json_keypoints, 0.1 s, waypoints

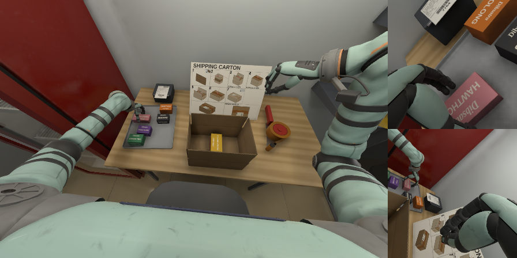R 396 -188 387, 15 21 -97, 55 79 26, 0, tips 10 35 104, 18 41 105, 3 42 105. L 530 367 37, -18 -1 -98, -98 -2 18, 62, tips 13 -2 105, 18 -76 105, 3 -76 105. Base. Camera 72 7 645, 54 5 -84, 9 -100 0
{"right": {"points": [378.0, -213.5, 503.0, 390.2, -195.9, 384.5, 401.3, -180.1, 389.7], "thumb": [10.0, 34.8, 103.6], "index": [17.7, 40.9, 104.6], "middle": [3.3, 41.7, 105.3]}, "left": {"points": [551.4, 368.1, 155.5, 490.1, 366.3, 44.6, 570.4, 368.2, 30.2], "thumb": [12.9, -2.2, 104.6], "index": [17.9, -76.5, 105.2], "middle": [2.9, -76.4, 104.9]}, "base": [0.0, 0.0, 0.000]}

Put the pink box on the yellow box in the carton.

{"right": {"points": [378.2, -214.5, 502.7, 390.1, -196.8, 384.2, 401.3, -181.1, 389.4], "thumb": [9.8, 35.8, 103.1], "index": [17.8, 39.9, 104.3], "middle": [3.5, 40.5, 104.2]}, "left": {"points": [550.5, 367.7, 141.7, 489.8, 366.4, 30.3, 570.7, 368.1, 16.5], "thumb": [12.1, -1.8, 104.5], "index": [17.9, -75.8, 105.1], "middle": [3.0, -76.5, 104.9]}, "base": [-0.1, -0.1, 0.000]}
